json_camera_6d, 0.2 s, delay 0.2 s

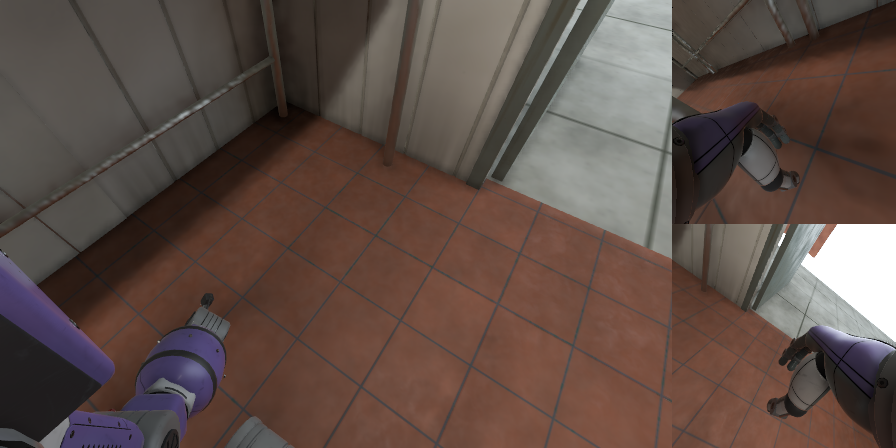R 355 149 269, -2 59 80, 57 -66 50, 52, tips 15 13 124, 24 80 125, 6 80 125, -10 40 66. L -350 326 763, 0 58 81, 96 -23 17, 43, tips 15 -18 124, 24 -76 125, 6 -76 125, -10 -40 66. Base. Head 34 54. Camera 878, 0 -58 -81
{"right": {"position": [0.355, 0.149, 0.269], "rotation": [-0.824, -0.464, 0.326, 0.567, -0.657, 0.498], "gripper": 0.052, "thumb": [0.015, 0.013, 0.124], "index": [0.024, 0.080, 0.125], "middle": [0.006, 0.080, 0.125], "ring": [-0.010, 0.040, 0.066]}, "left": {"position": [-0.350, 0.326, 0.763], "rotation": [-0.282, -0.780, 0.559, 0.959, -0.228, 0.166], "gripper": 0.043, "thumb": [0.015, -0.018, 0.124], "index": [0.024, -0.076, 0.125], "middle": [0.006, -0.076, 0.125], "ring": [-0.010, -0.040, 0.066]}, "base": [0.000, 0.000, 0.000], "head": [0.602, 0.949]}

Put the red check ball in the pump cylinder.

{"right": {"position": [0.355, 0.149, 0.269], "rotation": [-0.824, -0.464, 0.326, 0.567, -0.657, 0.498], "gripper": 0.052, "thumb": [0.014, 0.013, 0.124], "index": [0.024, 0.080, 0.125], "middle": [0.006, 0.080, 0.125], "ring": [-0.010, 0.040, 0.066]}, "left": {"position": [-0.350, 0.326, 0.763], "rotation": [-0.282, -0.780, 0.559, 0.959, -0.228, 0.166], "gripper": 0.043, "thumb": [0.015, -0.018, 0.124], "index": [0.024, -0.076, 0.125], "middle": [0.006, -0.076, 0.125], "ring": [-0.010, -0.041, 0.066]}, "base": [0.009, 0.050, 0.000], "head": [0.604, 0.949]}
